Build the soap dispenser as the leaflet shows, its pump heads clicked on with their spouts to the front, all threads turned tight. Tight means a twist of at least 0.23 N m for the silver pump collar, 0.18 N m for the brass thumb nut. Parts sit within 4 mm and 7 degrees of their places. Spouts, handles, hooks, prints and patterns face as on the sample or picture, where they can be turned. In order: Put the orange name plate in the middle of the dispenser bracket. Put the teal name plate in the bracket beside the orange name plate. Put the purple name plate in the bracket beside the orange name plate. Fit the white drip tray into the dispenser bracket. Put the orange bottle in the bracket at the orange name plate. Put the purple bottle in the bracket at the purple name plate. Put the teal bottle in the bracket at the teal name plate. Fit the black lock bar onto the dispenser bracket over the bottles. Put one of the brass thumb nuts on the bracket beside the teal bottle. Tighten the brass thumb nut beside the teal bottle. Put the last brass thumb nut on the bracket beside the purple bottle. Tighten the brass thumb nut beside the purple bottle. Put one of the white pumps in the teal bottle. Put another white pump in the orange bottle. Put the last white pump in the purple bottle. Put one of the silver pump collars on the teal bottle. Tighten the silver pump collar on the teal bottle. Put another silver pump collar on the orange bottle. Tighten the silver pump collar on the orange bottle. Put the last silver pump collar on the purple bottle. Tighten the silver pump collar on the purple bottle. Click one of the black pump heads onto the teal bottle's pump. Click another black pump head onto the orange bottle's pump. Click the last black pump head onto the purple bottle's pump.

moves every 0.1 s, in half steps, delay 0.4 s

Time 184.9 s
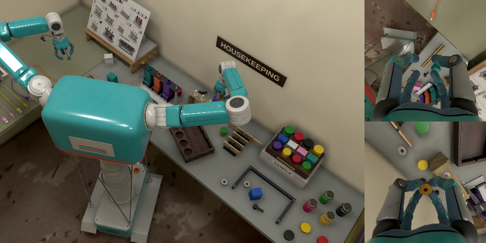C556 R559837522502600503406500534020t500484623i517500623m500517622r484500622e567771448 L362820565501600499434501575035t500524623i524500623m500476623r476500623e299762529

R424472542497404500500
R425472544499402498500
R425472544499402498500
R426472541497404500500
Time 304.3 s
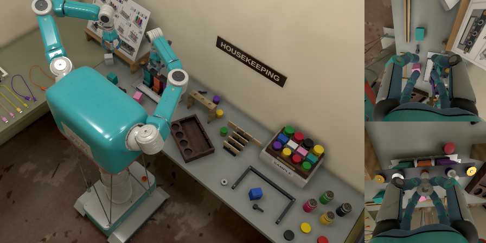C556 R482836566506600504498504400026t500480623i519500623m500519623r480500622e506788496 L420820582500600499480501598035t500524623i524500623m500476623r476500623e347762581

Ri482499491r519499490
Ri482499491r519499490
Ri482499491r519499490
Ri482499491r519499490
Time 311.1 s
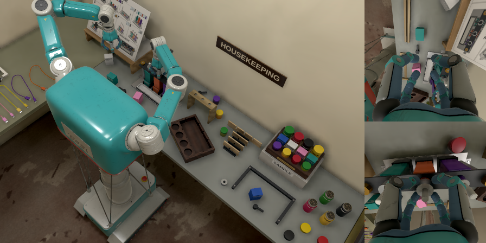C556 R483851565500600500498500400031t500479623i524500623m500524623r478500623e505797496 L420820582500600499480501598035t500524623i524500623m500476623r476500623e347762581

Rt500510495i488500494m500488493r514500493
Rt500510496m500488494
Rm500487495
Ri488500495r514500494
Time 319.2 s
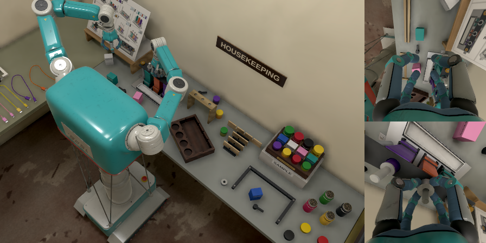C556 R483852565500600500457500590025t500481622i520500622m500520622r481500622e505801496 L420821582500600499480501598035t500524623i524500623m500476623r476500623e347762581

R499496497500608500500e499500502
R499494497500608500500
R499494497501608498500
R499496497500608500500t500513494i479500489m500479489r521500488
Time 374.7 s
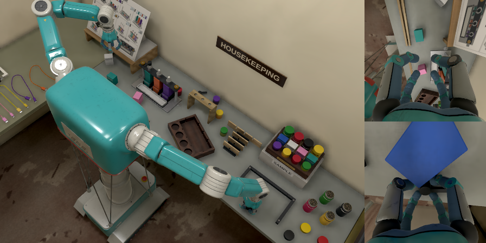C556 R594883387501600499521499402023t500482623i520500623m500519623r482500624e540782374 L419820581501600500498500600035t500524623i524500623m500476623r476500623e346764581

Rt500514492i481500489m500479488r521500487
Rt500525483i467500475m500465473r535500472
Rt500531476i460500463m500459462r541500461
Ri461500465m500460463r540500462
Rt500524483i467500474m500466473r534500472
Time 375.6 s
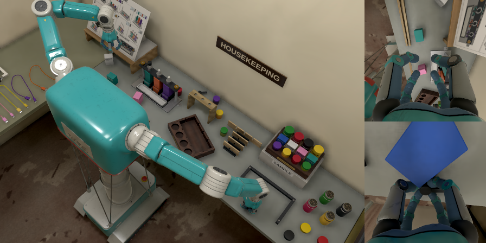C556 R594883387501600499520499402015t500486622i515500622m500515623r486500623e540782374 L420820581501600500498500600035t500524623i524500623m500476623r476500623e346764581

R498466499
R499444502
R495424507500498500500
R485408524500492500500
R475402542500480500500
R467416556500450500500
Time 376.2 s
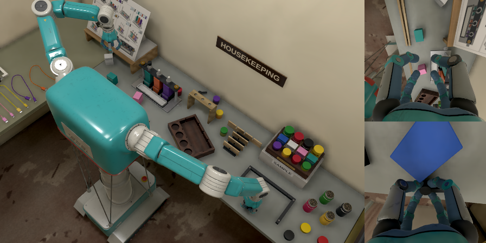C556 R594877387501600499520499402015t500486622i515500622m500515623r486500623e539777373 L420820581500600500498500600035t500524623i524500623m500476623r476500623e346764581

R462436568499420502500
R455452583499406502500
R449460593499404502500t500523485i469500477m500467475r533500474
R444466598502404501500t500522486i470500478m500468477r532500476
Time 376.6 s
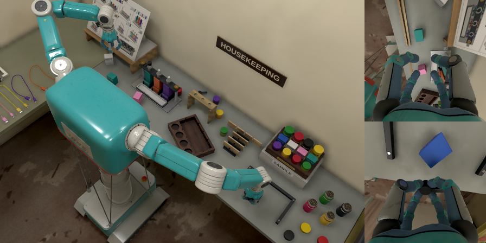C556 R590859394501600499533498405015t500486622i515500622m500515623r486500623e532764372 L419820581501600500498500600035t500524623i524500623m500476623r476500623e346764581

R443468602502404501500i470500479m500469478
R443468602499406502500t500521486r531500476
R445468602499406502500
R445468602501404503500
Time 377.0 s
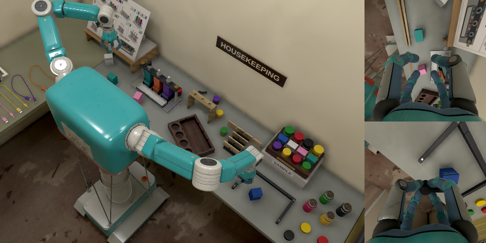C556 R578849416501600499591499458015t500486622i515500622m500515623r486500623e531761372 L419820581500600500498500600035t500524623i524500623m500476623r476500623e346764581

R445470601502404501500
R445470601500406500500e555556550
R445468601499408502500e557554569
R445468602499406502500
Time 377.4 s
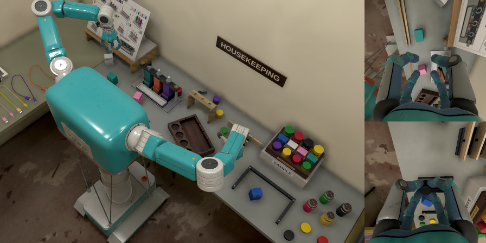C556 R567843436500600499598500521015t500486622i515500622m500515623r486500623e538769376 L419820581501600500498500600035t500524623i524500623m500476623r476500623e346764581

R445470602500406500500
R445468601502406501500
R445468602502406501500
R445468602500406500500
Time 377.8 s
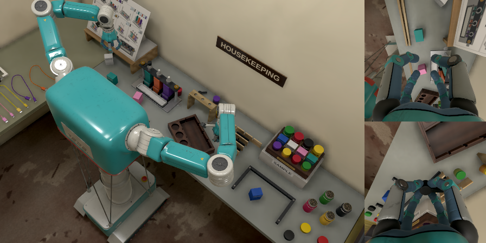C556 R555836459500600499559501581015t500486622i515500622m500515623r486500623e550782390 L419820581501600500498500600035t500524623i524500623m500476623r476500623e346764581

R442468603499404502500e509494624
R443468602499404502500e496466616 Le500500500
R444468598502408501500e487466610 Le498500499
R449472593502414501500e479474604
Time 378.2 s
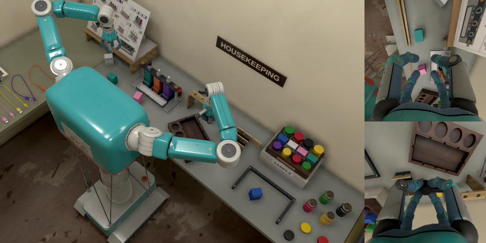C556 R543830483500600500491500600015t500486622i515500622m500515623r486500623e557790417 L420820581501600500498500600035t500524623i524500623m500476623r476500623e346764581

R457476579500426500500e475472587
R466480557500444500500e479476558
R478486536502464501500
R491492516502484501500
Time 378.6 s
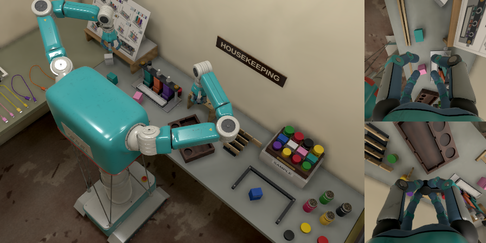C556 R531823505500600500428500569015t500486622i515500622m500515623r486500623e555783441 L419820581501600500498500600035t500524623i524500623m500476623r476500623e346763581

hold
R499498497
hold
B500500501
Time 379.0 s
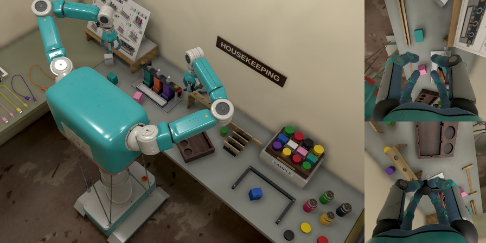C556 R524820517500600500407500538015t500486622i515500622m500515623r486500623e551780451 L420820581501600500498500600035t500524623i524500623m500476623r476500623e346764581

B500500508
B499500522
R496496500500498500500 B499500539
L495496497 B499502551
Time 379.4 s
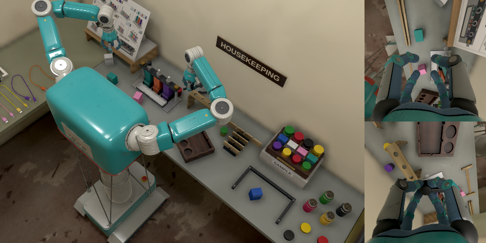C556 R524820517500600500407500538015t500486622i515500622m500515623r486500623e551780451 L420820581501600500498500600035t500524623i524500623m500476623r476500623e346764581

R499498502 B498503560
L500500500 B498505568
L498498499500498500500 B499507570
R497498500 B499509566
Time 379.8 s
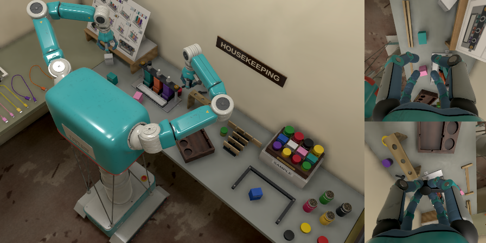C556 R520820524500600500404500529015t500486622i515500622m500515623r486500623e552780464 L410820580501600500490500599035t500524623i524500623m500476623r476500623e335764572

B498511559
B499514551
B500516539
B501517524
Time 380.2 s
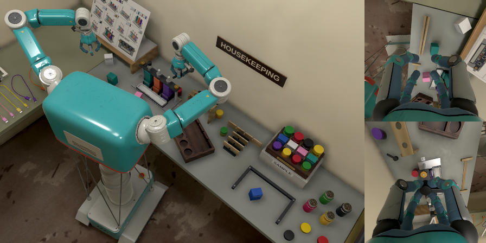C556 R506820542500600500400500510015t500486622i515500622m500515623r486500623e550780488 L388820574500600500470500595035t500524623i524500623m500476623r476500623e316764552

R503498497
L500496497500502500500
hold
hold
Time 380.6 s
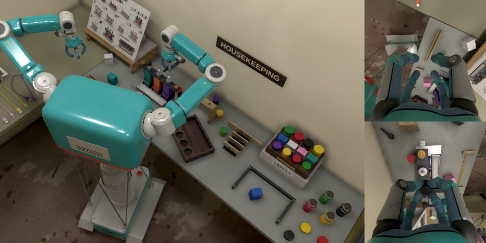C556 R496820551500600500400500497015t500486622i515500622m500515623r486500623e546780502 L374821568500600500458500591035t500524623i524500623m500476623r476500623e307764538

hold
R488500511 B500500500
R475506526500498500500
R457514542
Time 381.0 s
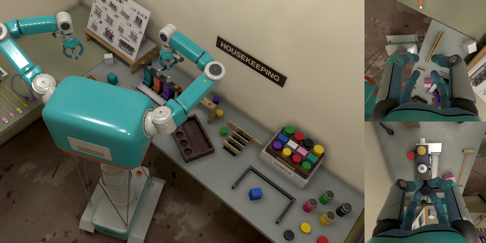C556 R495820552500600500400500496015t500486622i515500622m500515623r486500623e546780502 L373820567500600500457500590035t500524623i524500623m500476623r476500623e306764537

R452526557501498501500 L501498501
R458548552
R470560532
R485552513501500499500 L502496496
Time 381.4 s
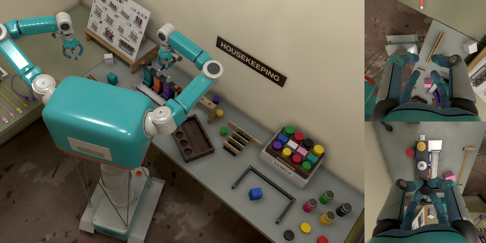C556 R489822557500600500400500494015t500486622i515500622m500515623r486500623e540781507 L372820566500600500457500590035t500524623i524500623m500476623r476500623e306764536

R496536504
R499518501
L497496497
R497496497
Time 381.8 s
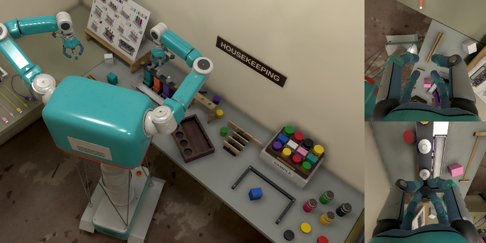C556 R483833565499600500400499494015t500486622i515500622m500515623r486500623e533787514 L373820567500600500457500590035t500524623i524500623m500476623r476500623e306764537

R497496497 L497498497
L497498497
hold
R499500499500498500500
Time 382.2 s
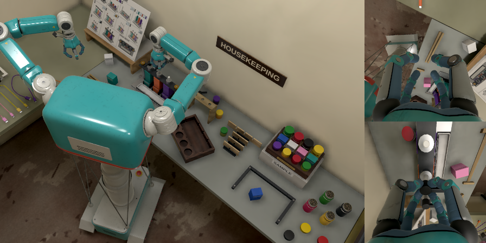C556 R483837566500600500400500494015t500486622i515500622m500515623r486500623e533789514 L373820567500600500457500590035t500524623i524500623m500476623r476500623e307764537

R499504499
R499508499501498501500
R499508501
R500508500
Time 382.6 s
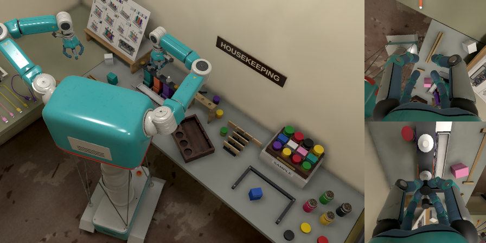C556 R483837566500600500400500494015t500486622i515500622m500515623r486500623e533789514 L373820567500600500457500590035t500524623i524500623m500476623r476500623e306764537

R499508499
R499508499
R499508499
R500510497
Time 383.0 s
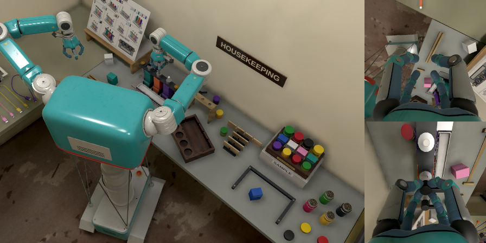C556 R482839566499600501400499492015t500486622i515500622m500515623r486500623e533790514 L373820567500600500457500590035t500524623i524500623m500476623r476500623e306764537

R499514499t500525483i465500472m500464472r536500469
R499516499t500528479i463500467m500462467r539500464
R499516499t500529478i462500465m500461465r540500462
R499520499
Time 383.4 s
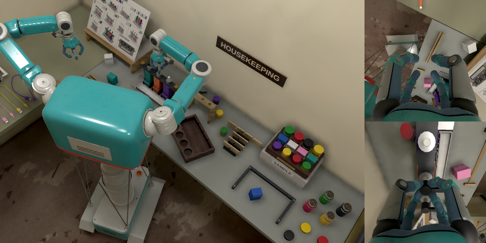C556 R482841566499600501400499492015t500486622i515500622m500515623r486500623e533791514 L373820567500600500457500590035t500524623i524500623m500476623r476500623e306764537

R499524499i462500466
R499522499
R500526497m500460464r539500463
R499530499
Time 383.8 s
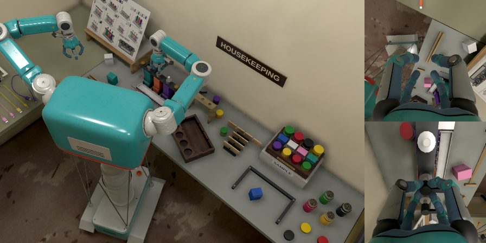C556 R482843566499600501400499493015t500487622i515500622m500515622r487500623e533792514 L373820567500600500457500590035t500524623i524500623m500476623r476500623e306764537

R499534499
R499538499
R500500503500500500500
R500500500497500500500
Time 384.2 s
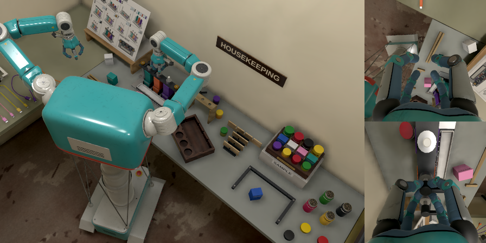C556 R482843566499600502400499493015t500487622i515500622m500515622r487500622e533793514 L373820567500600500457500590035t500524623i524500623m500476623r476500623e306764537

hold
R500502497500500500500
hold
hold
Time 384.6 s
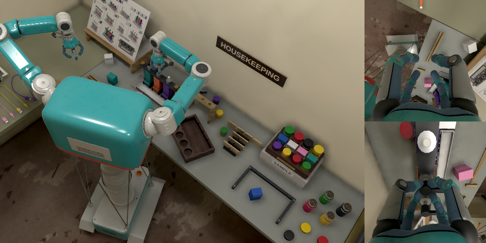C556 R482843567499600501400499492015t500487622i515500622m500515622r487500622e533793514 L373821567500600500457500590035t500524623i524500623m500476623r476500623e306764537

hold
R500502497
R499500496
R500498497
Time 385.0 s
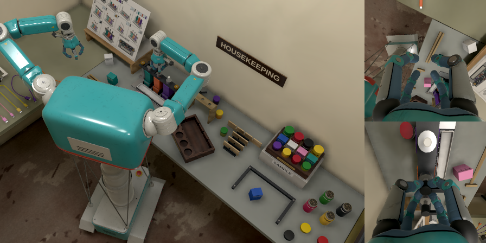C556 R482843567499600502400499492015t500487622i515500622m500515622r487500622e533793514 L373820567500600500457500590035t500524623i524500623m500476623r476500623e306764537

R499496499
hold
Rt500524483i467500474m500465472r535500472
Rt500521486i471500479m500469477r531500477
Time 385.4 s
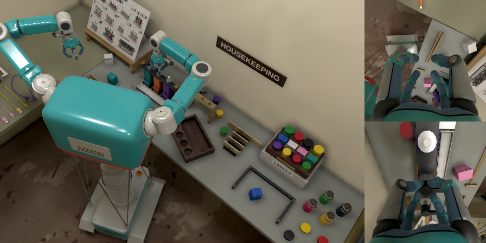C556 R482843566499600502400499492015t500487622i515500622m500515622r487500622e533793513 L373820567500600500457500590035t500524623i524500623m500476623r476500623e306764537

Rt500516490i477500485m500475484r525500484
Rt500506497i491500496m500491496r509500496
Rt500499500i500500501m500501500r499500500
Rt500498500i501500500m500502500r499500500
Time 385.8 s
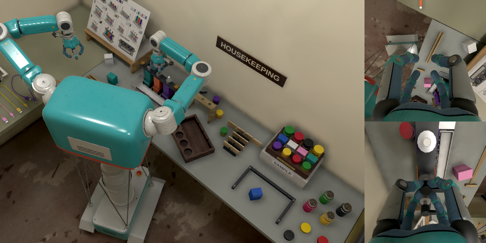C556 R482843566499600501400499492015t500486622i515500622m500515622r486500623e533793514 L373820567500600500457500590035t500524623i524500623m500476623r476500623e306764537

R500498497499500499500t500497499i502500499m500502499r498500499
Rt500497499i503500499m500503499r497500499
Ri503500499m500503500
hold
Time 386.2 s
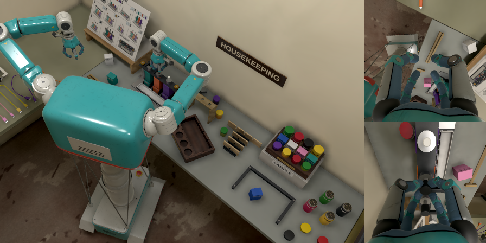C556 R482842566499600501400499492020t500484623i517500623m500517623r484500624e533792514 L373820567500600500457500590035t500524623i524500623m500476623r476500623e306764537

R500496500t500498501i502500501m500502501r497500501
R500486500
R500472497501500501500t500498501r497500500
R507454496i501500501m500501500
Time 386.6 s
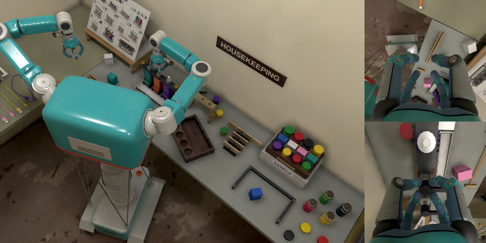C556 R482843566500600501400500492025t500481622i519500622m500519622r482500623e533792514 L373820567500600500457500590035t500524623i524500623m500476623r476500623e306764537

R520444495500502500500r499500500
R554470494500514497500
R588508490499526493500
R605536488497530494500
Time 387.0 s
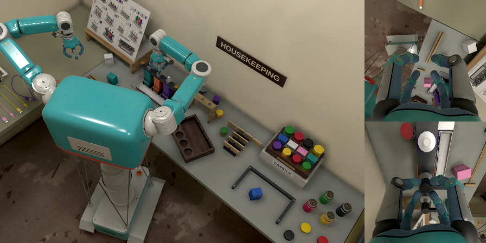C556 R483839566499600501400499492028t500479623i521500623m500520623r479500623e533790513 L373820567500600500457500590035t500524623i524500623m500476623r476500623e306764537

R604548489499528496500
R604554489500528494500e549518455
R602552488500526492500
R602556488499528493500
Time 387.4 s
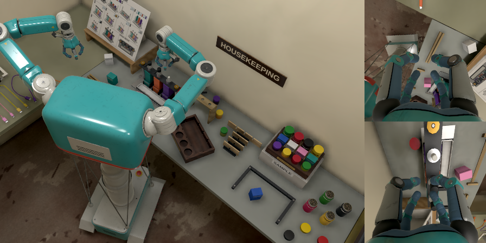C556 R497836565502600500400502506029t500479623i522500623m500521623r478500623e542790507 L373820567500600500457500590035t500524623i524500623m500476623r476500623e306764537

R598560489500528494500
R584568491500524494500
R565574492502518496500
R544574495502510496500
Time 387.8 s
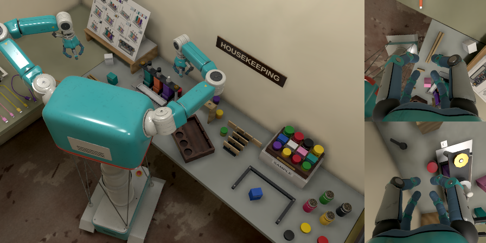C556 R523850562507600499405507529029t500479623i522500623m500521623r478500623e552794498 L373820567500600500457500590035t500524623i524500623m500476623r476500623e306764537

R529570496
R516556496
R506536497
R501516499
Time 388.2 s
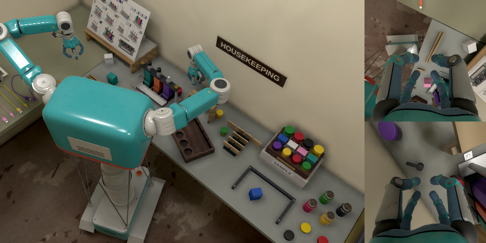C556 R538864560510599498410510542029t500479623i522500623m500521623r478500623e555802493 L373820567500600500457500590035t500524623i524500623m500476623r476500623e306764537

hold
hold
R500514497501502501500
R503530497e497510500
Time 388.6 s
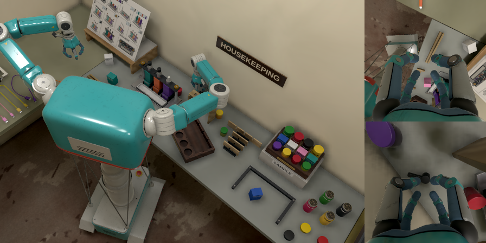C556 R541876560511599498410511542029t500479623i522500623m500521623r478500623e554806493 L373820567500600500457500590035t500524623i524500623m500476623r476500623e306764537

R503536497
R501530499
R501518499
hold
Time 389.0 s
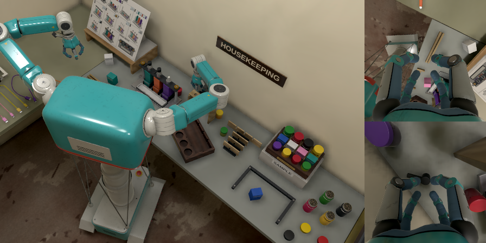C556 R541879560510599498410510543029t500479623i522500623m500521623r478500623e554808493 L373820567500600500457500590035t500524623i524500623m500476623r476500623e306764537

hold
Rt500503500i495500500m500496500r504500500
Rt500504500i494500500m500495500r505500500
R499498499t500504500i494500500r505500500
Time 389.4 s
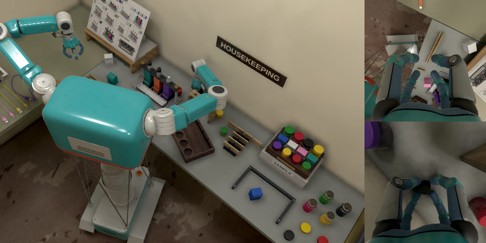C556 R542884560510599498410510543029t500479623i522500623m500521623r478500623e553810493 L373820567500600500457500590035t500524623i524500623m500476623r476500623e306764537

Rt500504500i494500499m500495500r506500500
Rt500504501i494500500m500495500r506500500
Rt500501500i498500499m500499499r502500499
Rt500512493i481500489m500482490r519500489
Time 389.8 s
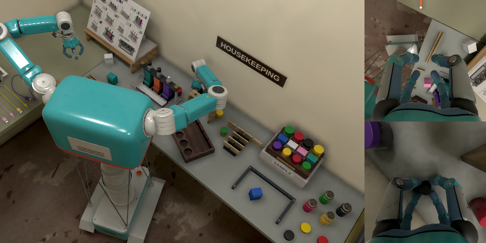C556 R542884560510599498410510543023t500482623i518500624m500518623r482500623e553810493 L373820567500600500457500590035t500524623i524500623m500476623r476500623e306764537

Rt500523484i467500474m500468475r533500474
Rt500529477i460500462m500460464r541500462
Ri461500463r540500463
Rt500527479i461500464r539500464
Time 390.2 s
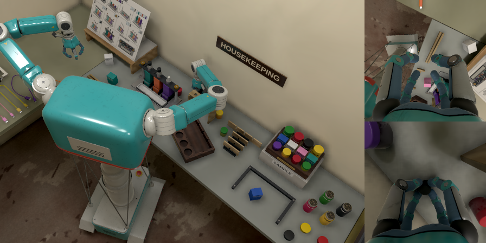C556 R542884560510599498410510543020t500484624i516500624m500517624r483500624e553810493 L373820567500600500457500590035t500524623i524500623m500476623r476500623e306764537

Rt500526480i462500465m500462466
hold
R501494499
R499484499
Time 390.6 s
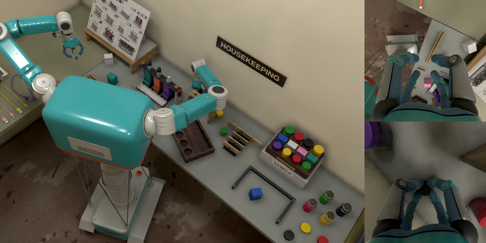C556 R542884560510599498410510543015t500486621i513500622m500515622r485500622e553810493 L373820567500600500457500590035t500524623i524500623m500476623r476500623e306764537

R496468498
R492444500
R486424499
R472404496500502500500
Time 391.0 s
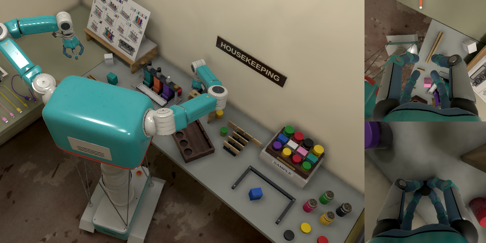C556 R542884560510599498410510543015t500486621i513500622m500515622r485500622e553809493 L373820567500600500457500590035t500524623i524500623m500476623r476500623e306764537

R462394494500510500500
R459408494503542500500
R461430493506578503500e497472508
R458442492507592505500e497476506
